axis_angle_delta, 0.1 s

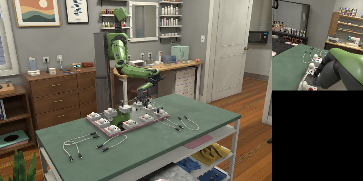R 311 -790 957, 4 -50 -87, -78 -55 28, 1, tips 13 35 125, 16 58 126, 7 45 66, -10 42 58. Base. Camera 351 -2027 1415, -7 95 -29, 100 7 -2

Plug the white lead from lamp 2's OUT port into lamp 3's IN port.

position: 0.6 0.1 -0.8; rotation: -0.17 -0.79 -0.59 9.4; gripper: 0.0; thumb: 0.1 0.8 -0.2; index: 0.1 -0.7 -0.2; middle: 0.0 0.0 -0.1; ring: 0.0 0.0 0.0
base: 0.0 0.0 0.0
